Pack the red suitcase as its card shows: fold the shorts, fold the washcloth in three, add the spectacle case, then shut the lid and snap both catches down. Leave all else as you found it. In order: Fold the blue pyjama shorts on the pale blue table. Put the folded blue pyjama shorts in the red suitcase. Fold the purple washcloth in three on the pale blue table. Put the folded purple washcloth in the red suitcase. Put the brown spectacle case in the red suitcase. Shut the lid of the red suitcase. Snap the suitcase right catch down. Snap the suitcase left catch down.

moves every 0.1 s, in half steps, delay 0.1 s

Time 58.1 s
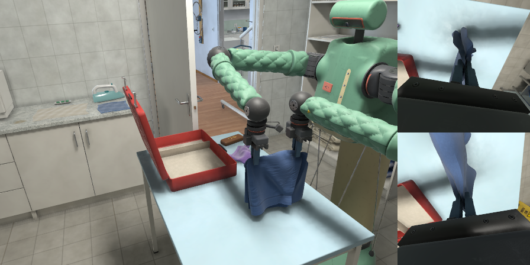C525 R546645488500600500524500403007e523566609 L589645499500600500524500403007e663600398

R467424532500518500500 L473426503500518498500
R464434536500520500500 L471434502500520498500
R458440544500524500500e498474538 L464440507500524500500e462474508
R457448552500524502500e499476545 L458448514498524500500
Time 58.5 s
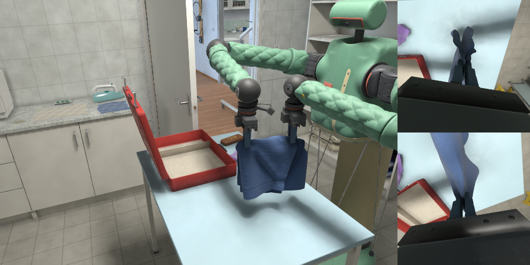C525 R538630494500600500510500400007e523558618 L583630499501600500509500400007e657594400

R451452561500526502500e497482553 L453452521498526500500
R449460567500528500500e497490556 L450458526500528500500
R446464573500528500500e498490561 L443466527500528502500
R451474572500526500500 L443474529500526500500
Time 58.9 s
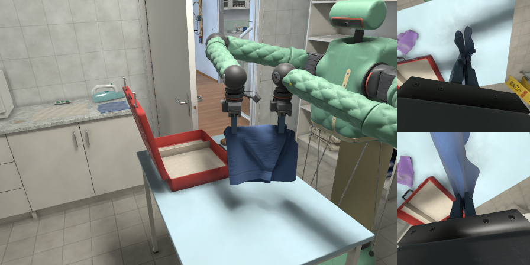C525 R528622505500600500492500400007e523552632 L573622502501600500492500400007e646588403

R451480570500528500500 L443480529500526500500
R451484570500528500500 L441486529500528500500
R451486570502528500500 L439488528500528500500
R448488573502528500500e502504551 L436488532500528502500
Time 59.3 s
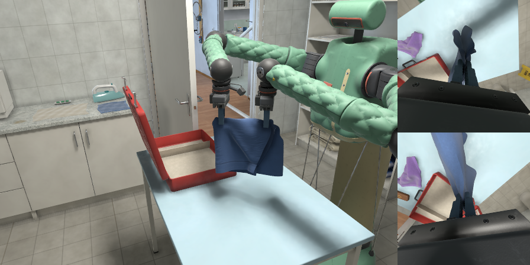C525 R516618522500600500470500405007e523551646 L558618508501600500470500405007e633587409

R450492573500526500500e504504552 L434490535500526502500
R450492575500528502500 L431492537500528500500
R452494576500528502500 L433494537500528500500
R452494574500526500500 L433496537500526502500
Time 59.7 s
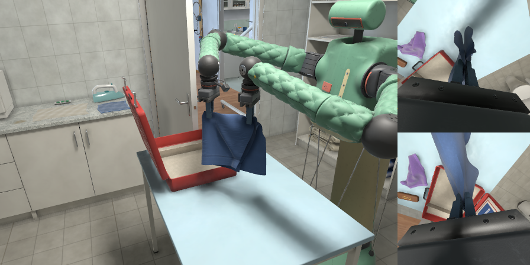C525 R504617537500600500451500413007e524550661 L544617515501600500451500413007e620587417

R452496576502526500500 L428496540500526502500e436500552
R454496574502526500500 L428496542500526502500e436500554
R454496574500526500500 L428496544500526502500e435502558
R455496572500526502500 L428496544500526500500e439500559
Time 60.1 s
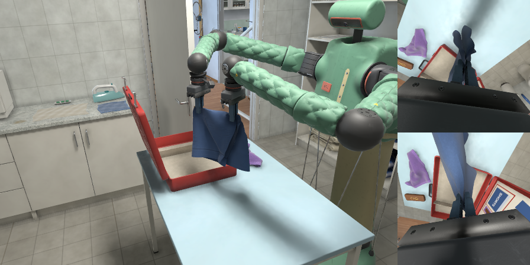C525 R494617553500600501436500424007e526552674 L528617524500600500435500424007e607586427

R455496572500526502500e509510537 L426496544500526500500
R455498568502526500500e508512532 L428498542500524502500
R454494566502524500500e505510526 L428496542500524502500
R457500563500520500500e505516526 L430500543500520502500
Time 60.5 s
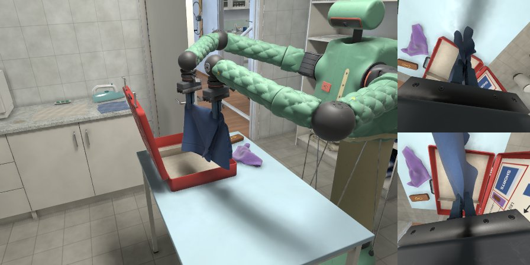C525 R484617567500600500423500436007e530553685 L513617532501600499424500435007e595584439

R457500561500520502500e504516521 L430500543502520502500
R457502561502520502500e503516517 L430502543502520502500
R455502558502520500500e502516513 L428504544500520502500
R454504556500518500500e498518508 L430506543500518502500
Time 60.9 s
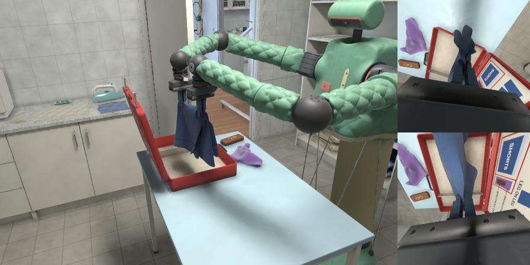C525 R473618582500600501414500449007e532555694 L495618543500600500414500450007e585584453

R450506553500516500500e497518504 L430508543500516500500
R446510552502514502500e495516497 L426510540500512500500
R441516549502510502500 L426516542500510502500
R438520544500508500500 L427520538500508502500
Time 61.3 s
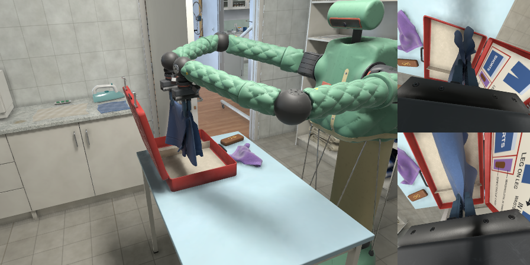C525 R461621594500600501409500459007e534557698 L478621553501600500409501459007e575583469

R440526533500506500500 L433528529500506502500
R447532518502506502500 L440534516500506502500
R456538503502504502500 L453540502
R466542495 L465542493
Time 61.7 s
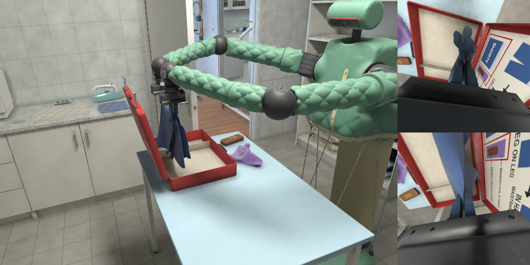C525 R448628600500600501407500463007e532561697 L464628559501600499407501464007e569585485

R477532493 L477534491
R487522495 L489522496
R496506497 L496508497
hold
